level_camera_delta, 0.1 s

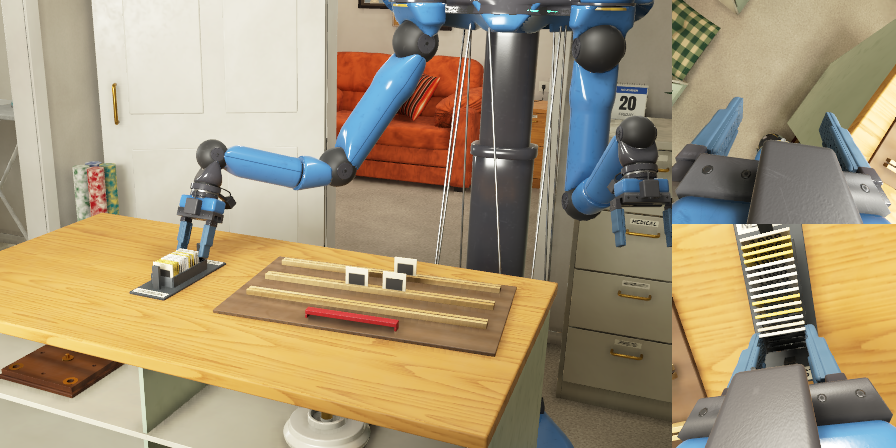R -319 579 1653, -17 91 -39, -91 0 41, 49. L 626 482 1465, 2 88 -48, -100 0 -5, 94. Base. Camera 629, 0 30 96, 100 -1 0

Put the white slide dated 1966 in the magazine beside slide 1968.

R500500500500500500513 L500500500 B500500500
